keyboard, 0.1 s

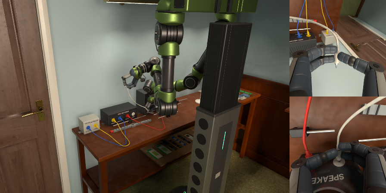R 66 783 1655, -13 99 -6, -74 -14 -66, 1, tips 0 -8 126, 12 9 130, -12 12 131. L -116 459 1332, -64 76 -9, -57 -55 -61, 1, tips 0 8 126, 12 -9 130, -12 -12 131. Base. Camera 820, 1 37 93, 100 -2 0

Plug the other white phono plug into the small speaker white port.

R> a3 r1 w4 i1 q1 j1 x1 L> x1
